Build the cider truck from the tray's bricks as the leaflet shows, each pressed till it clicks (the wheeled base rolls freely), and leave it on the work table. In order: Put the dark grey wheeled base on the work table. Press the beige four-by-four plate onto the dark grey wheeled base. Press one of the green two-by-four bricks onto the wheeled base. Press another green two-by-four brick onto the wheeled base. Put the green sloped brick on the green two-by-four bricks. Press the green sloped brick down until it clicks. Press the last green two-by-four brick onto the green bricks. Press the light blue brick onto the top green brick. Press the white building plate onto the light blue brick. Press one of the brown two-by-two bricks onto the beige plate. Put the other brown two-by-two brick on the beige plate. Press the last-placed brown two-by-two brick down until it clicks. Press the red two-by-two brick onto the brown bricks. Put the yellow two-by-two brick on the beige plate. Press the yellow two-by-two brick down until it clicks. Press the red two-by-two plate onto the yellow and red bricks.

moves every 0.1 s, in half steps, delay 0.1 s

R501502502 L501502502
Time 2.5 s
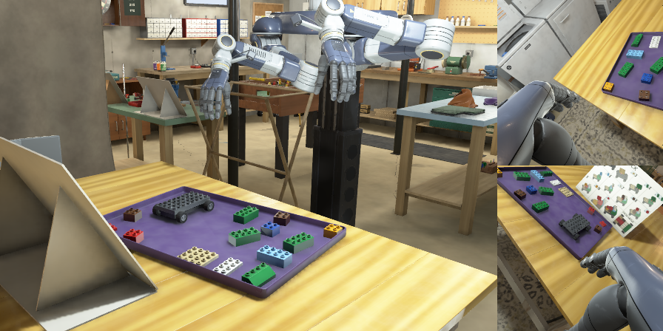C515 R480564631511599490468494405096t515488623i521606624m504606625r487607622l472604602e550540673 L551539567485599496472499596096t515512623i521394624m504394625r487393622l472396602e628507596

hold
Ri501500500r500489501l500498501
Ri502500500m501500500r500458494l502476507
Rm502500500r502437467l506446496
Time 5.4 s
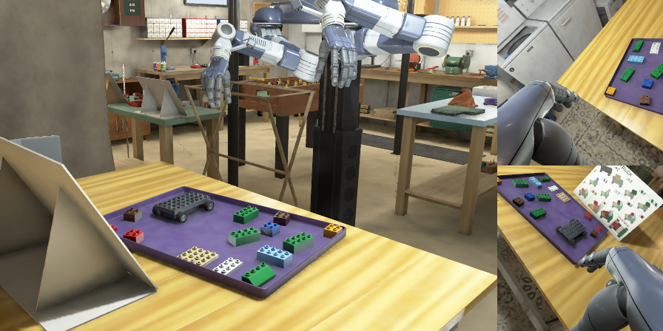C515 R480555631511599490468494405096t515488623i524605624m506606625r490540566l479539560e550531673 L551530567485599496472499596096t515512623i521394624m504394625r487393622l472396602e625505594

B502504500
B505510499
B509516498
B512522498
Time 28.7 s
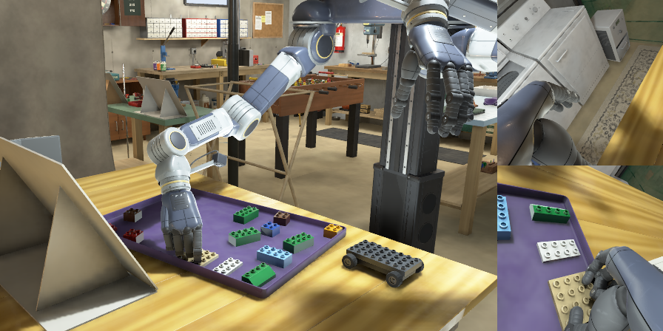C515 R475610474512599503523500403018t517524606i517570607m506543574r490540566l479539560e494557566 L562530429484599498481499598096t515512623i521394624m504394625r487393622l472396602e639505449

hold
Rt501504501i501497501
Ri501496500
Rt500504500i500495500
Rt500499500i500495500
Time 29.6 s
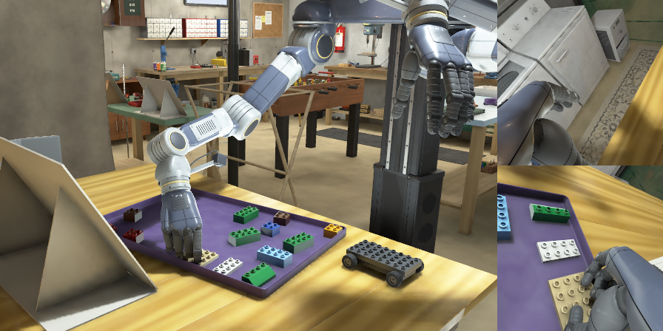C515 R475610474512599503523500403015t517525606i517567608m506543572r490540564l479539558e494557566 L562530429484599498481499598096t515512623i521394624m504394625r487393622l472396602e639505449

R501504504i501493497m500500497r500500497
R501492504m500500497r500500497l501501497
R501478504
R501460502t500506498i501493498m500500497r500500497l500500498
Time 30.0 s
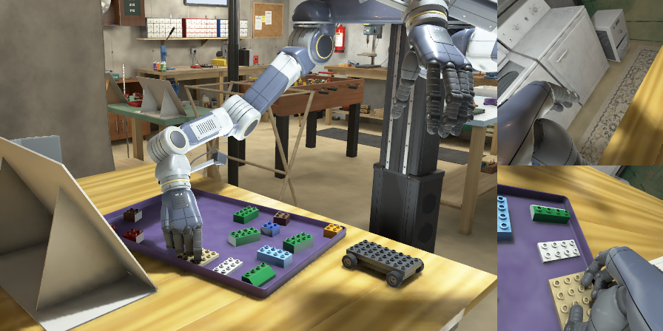C515 R475608474512599503523500403015t517525607i517567608m506543569r490540561l479540555e494557567 L562530428484599498481499598096t515512623i521394624m504394625r487393622l472396602e639505449

R507452502m500500497l500500498
R520462502m500500497r500501497l500500498
R535480504500504500500
R558490503500506500500m500500497l500501498
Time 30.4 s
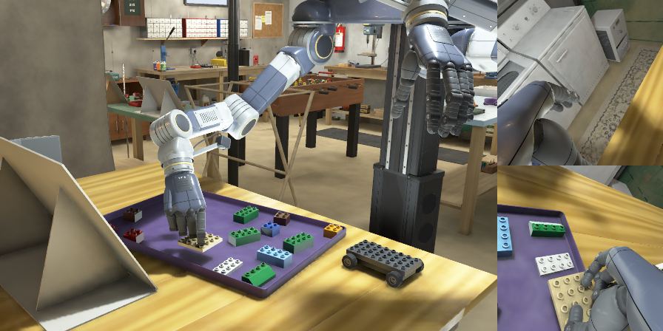C515 R479600474512599503522500402015t517525607i517567608m506543566r490541558l479540553e494558569 L562530429484599498481499598096t515512623i521394624m504394625r487393622l472396602e639505449

R574496502500506500500m500501498r499501498
R582498501500506500500
R584498501500506500500e514520512
R586498500499506498500m500501499r500502499l500501499
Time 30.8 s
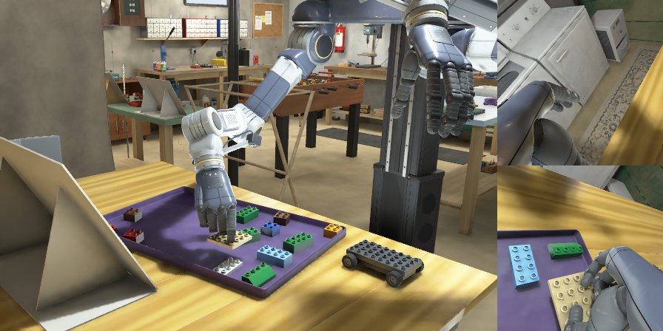C515 R496599474511599502517500401015t517525607i517567608m506544564r490541556l478541551e498564573 L562530429484599498481499598096t515512623i521394624m504394625r487393622l472396602e639505449

R585498502499506498500
R585498502500506500500
R582496501500506500500
R584496501500506500500
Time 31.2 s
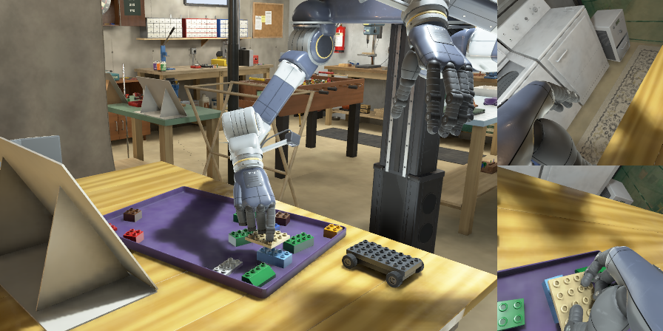C515 R515598473512599502512500401016t517525607i517567608m506545563r490543556l478542551e503569573 L562530429484599498481499598096t515512623i521394624m504394625r487393622l472396602e639505449

R585498502500508500500
R585498502500508500500
R584498501500506500500
R584498501500506500500
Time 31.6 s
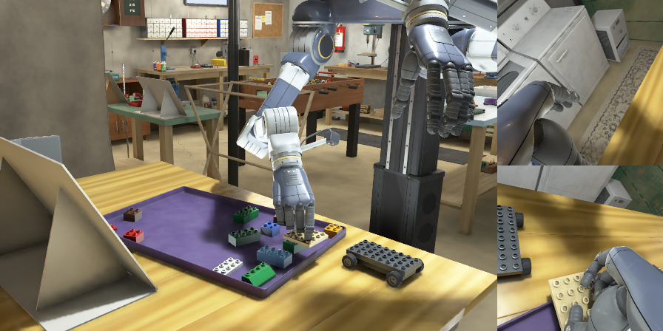C515 R534597473512599501506500400016t517525607i517567608m506545563r490543556l478542551e509571571 L562530429484599498481499598096t515512623i521394624m504394625r487393622l472396602e639505449

R583496503500506500500
R583496503500506500500e517494474
R580500502500506500500
R570502501500506500500
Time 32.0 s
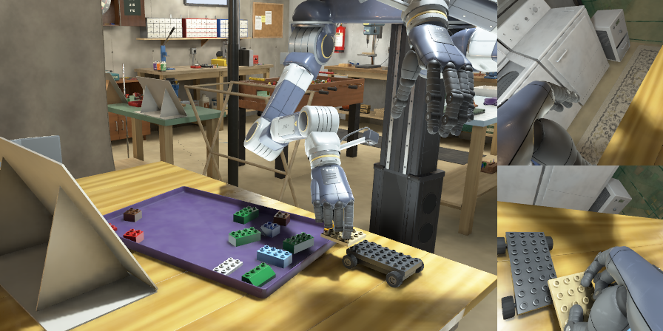C515 R552596473512599501502501400016t517525607i517567608m506545563r490543556l478542551e513571567 L562530429484599498481499598096t515512623i521394624m504394625r487393622l472396602e639505448

R558508503500504500500
R537516503
R518520503500502500500
R505514503
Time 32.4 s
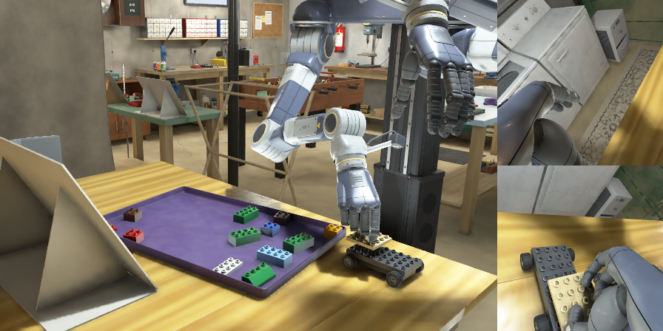C515 R561599473512599501499501400016t517525607i517567608m506545563r490543556l478542551e517572564 L562530429484599498481499598096t515512623i521394624m504394625r487393622l472396602e639505448

hold
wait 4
R501500502
hold
R499500503
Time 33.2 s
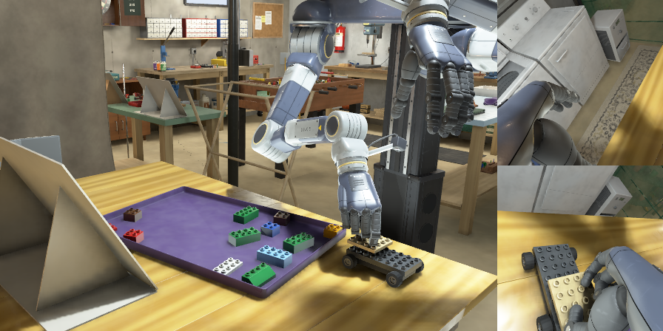C515 R561599473512599501499501400016t517525607i517567608m506545563r490543556l478542551e517572564 L562530429484599498481499598096t515512623i521394624m504394625r487393622l472396602e639505448

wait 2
R501506504497498499500
R501510504497498497500
R501510504t499506498
R501508504
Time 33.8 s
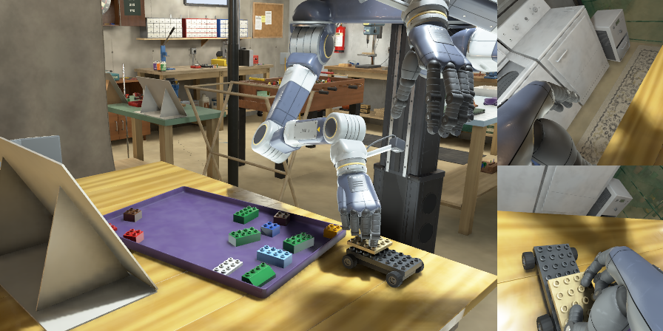C515 R561600473513599500500500400016t517525607i517567608m506545563r490543556l478542551e517573566 L562530429484599498481499598096t515512623i521394624m504394625r487393622l472396602e639505448

R501506504
R501506504t499504498i501495498
R501508502t500504498
R499510503
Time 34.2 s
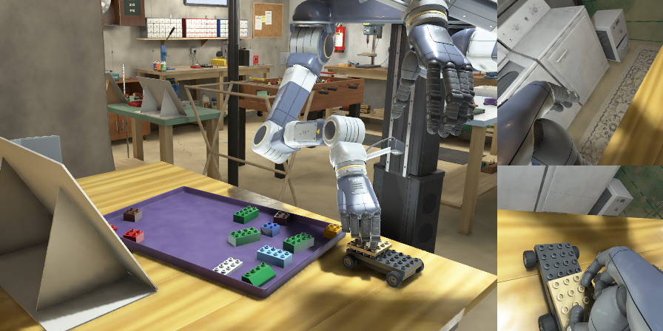C515 R561602473514599500500500400016t516526607i517567608m506545563r490543556l478542551e518573566 L562530429484599498481499598096t515512623i521394624m504394625r487393622l472396602e639505448

Rl500500501
R499508504i501494497
Rt500505498i501493497
Rt500506498l501500500
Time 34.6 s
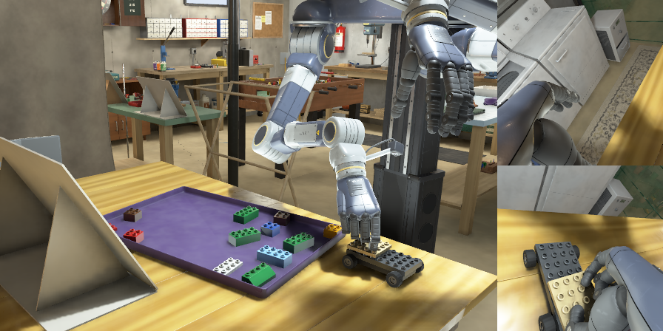C515 R561602473514599499500499400016t516526606i517567608m506545563r490543556l478542551e518573566 L562530429484599498481499598096t515512623i521394624m504394625r487393622l472396602e639505448

hold
hold
R499506504
R499500504
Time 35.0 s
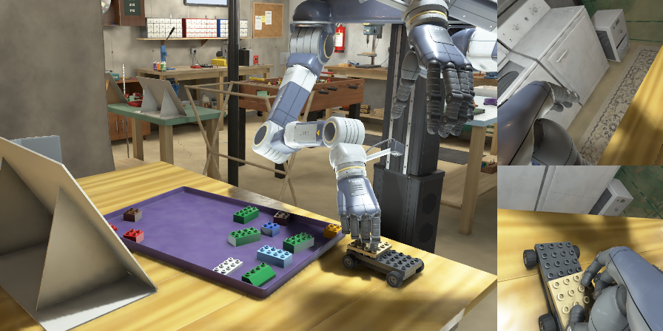C515 R561602473514599500500500400016t516526606i517567608m506545563r490543556l478542551e518573566 L562530429484599498481499598096t515512623i521394624m504394625r487393622l472396602e639505448

R501494502
R501492502498506501500
R501494504497510499500
R504500505
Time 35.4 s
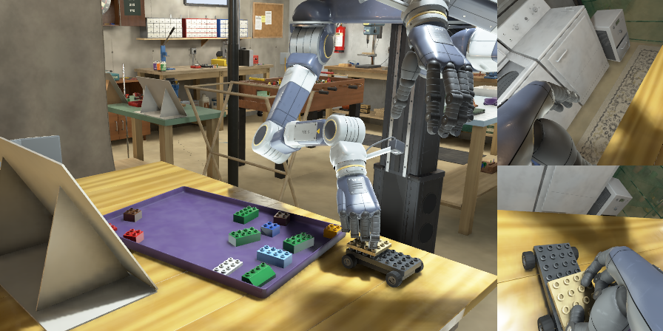C515 R561601473513599499497499400016t516526607i517567608m506545563r490543556l478542551e518573566 L562530428484599498481499598096t515512623i521394624m504394625r487393622l472396602e639505448

R501504504
R501506502
R501508502
R501510502
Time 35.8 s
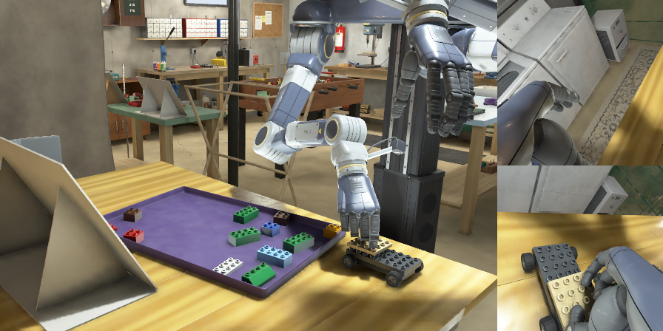C515 R561601473514599498495499400016t516526607i517567608m506545563r490543556l478542551e518574567 L562530429484599498481499598096t515512623i521394624m504394625r487393622l472396602e639505448

R501510504
hold
hold
hold
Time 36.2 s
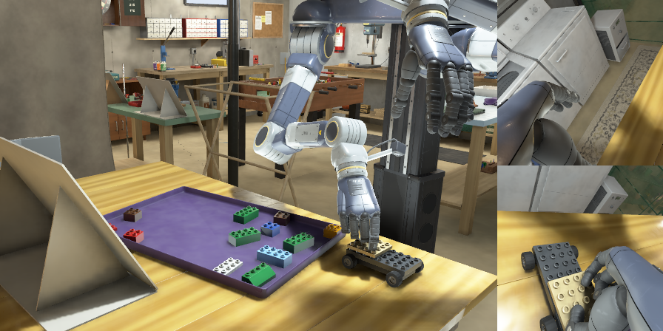C515 R561602473514599498495499400016t516526606i517568608m506545563r490543556l478542551e518574567 L562530429484599498481499598096t515512623i521394624m504394625r487393622l472396602e639505448

hold
hold
hold
hold
